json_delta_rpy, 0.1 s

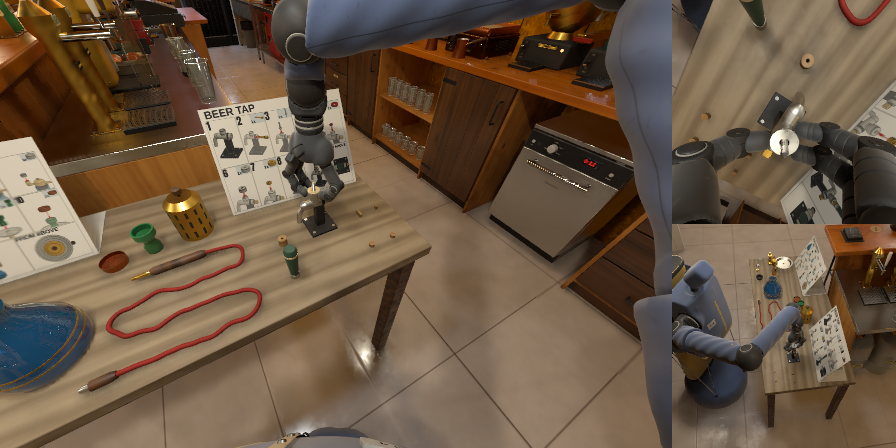R 667 77 116, 0 0 -100, 50 87 0, 23, tips 0 -25 159, 15 22 160, -15 19 160. Head 2 45. Camera 138 0 538, 71 3 -71, 4 -100 0

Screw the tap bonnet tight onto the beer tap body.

{"arm": {"position": {"x": 0.0, "y": -0.4, "z": -0.2}, "rotation": {"roll": 0.0, "pitch": 0.0, "yaw": -9.0}, "grip": 0.06}}
